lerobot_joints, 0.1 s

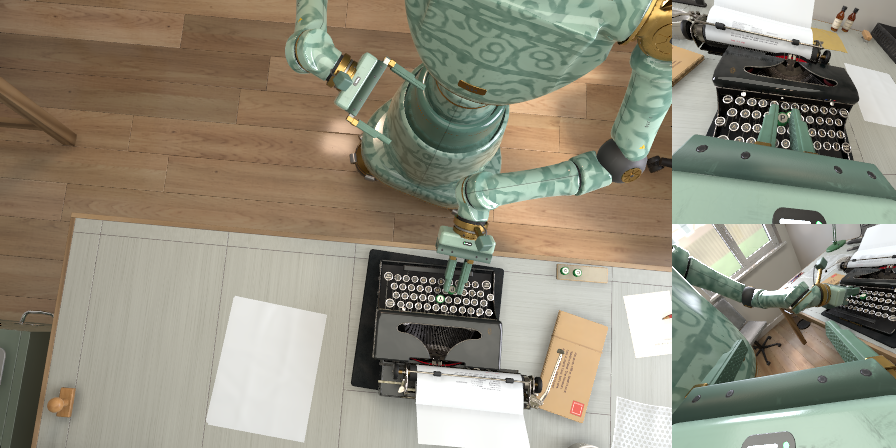R joints -14 30 3 138 -109 84 -66, 275 -112 283, 12 96 -26, 95 -19 -27, 110. L joints 27 20 -59 97 125 86 53, 527 124 116, 86 16 -48, 18 -98 0, 17. Torso joints 375. Base. Camera 709 -72 1384, -16 -7 -98, -38 92 0
{"right_j1.pos": -14.0, "right_j2.pos": 30.3, "right_j3.pos": 3.0, "right_j4.pos": 138.3, "right_j5.pos": -108.6, "right_j6.pos": 84.1, "right_j7.pos": -65.8, "right_grip.pos": 100, "left_j1.pos": 27.5, "left_j2.pos": 20.2, "left_j3.pos": -59.3, "left_j4.pos": 97.5, "left_j5.pos": 125.3, "left_j6.pos": 85.5, "left_j7.pos": 52.7, "left_grip.pos": 15, "t1.pos": 375.3, "forward.pos": 0.0, "left.pos": 0.0, "turn_left.pos": 0.0}

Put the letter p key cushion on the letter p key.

{"right_j1.pos": -14.1, "right_j2.pos": 30.3, "right_j3.pos": 2.9, "right_j4.pos": 138.2, "right_j5.pos": -108.5, "right_j6.pos": 84.1, "right_j7.pos": -66.0, "right_grip.pos": 100, "left_j1.pos": 31.4, "left_j2.pos": 12.8, "left_j3.pos": -60.9, "left_j4.pos": 88.2, "left_j5.pos": 124.8, "left_j6.pos": 82.8, "left_j7.pos": 54.4, "left_grip.pos": 13, "t1.pos": 375.9, "forward.pos": 0.0, "left.pos": 0.0, "turn_left.pos": 0.0}
